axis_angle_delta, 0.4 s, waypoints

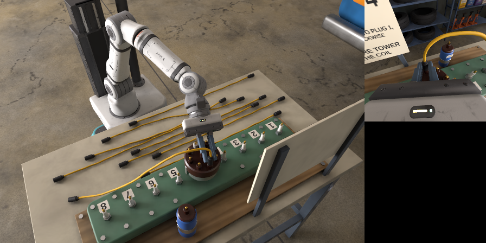R 761 -5 188, 80 -32 -50, -37 -93 0, 15. Base. Camera 1095 -310 867, -55 36 -76, 57 82 -3

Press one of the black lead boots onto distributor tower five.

position: 0.2 -0.1 -2.4; rotation: 0.37 0.93 0.03 2.0; gripper: 0.0
base: 0.0 0.0 0.0
